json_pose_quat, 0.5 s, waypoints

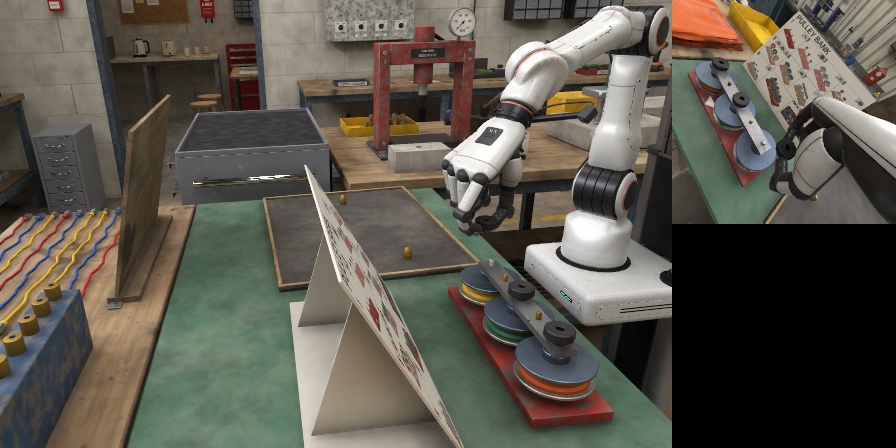R 482 281 137, -1 -2 -100, 88 48 -2, 19, tips 24 39 154, 25 94 156, 9 64 89, -15 61 79, -31 59 72. Base. Camera 854 1091 501, -12 -92 -37, -99 14 -3
{"arm": {"position": [0.482, 0.281, 0.137], "rotation": [0.001, 0.512, 0.859, -0.010], "gripper": 0.019, "thumb": [0.024, 0.039, 0.154], "index": [0.025, 0.094, 0.156], "middle": [0.009, 0.064, 0.089], "ring": [-0.015, 0.061, 0.079], "little": [-0.031, 0.059, 0.072]}, "base": [0.000, 0.000, 0.000]}

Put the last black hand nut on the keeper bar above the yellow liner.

{"arm": {"position": [0.477, 0.315, 0.118], "rotation": [-0.002, 0.502, 0.865, -0.006], "gripper": 0.003, "thumb": [0.026, 0.052, 0.150], "index": [0.026, 0.082, 0.151], "ring": [-0.015, 0.062, 0.079]}}
